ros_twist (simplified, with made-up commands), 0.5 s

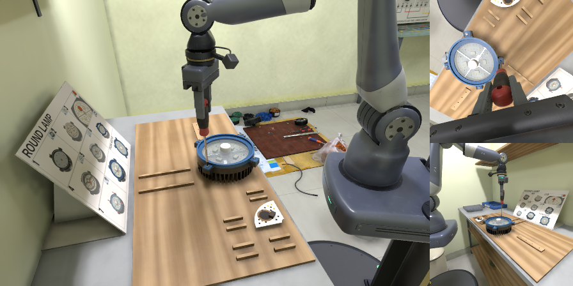R 520 64 245, 0 0 -100, 21 98 0, 31. Camera 384 696 545, 15 -84 -52, -99 -16 -2

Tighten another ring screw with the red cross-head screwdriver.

twist: {linear: {x: -0.003, y: -0.005, z: 0.000}, angular: {x: 0.00, y: 0.00, z: -2.14}}
gripper: {position: 0.022}
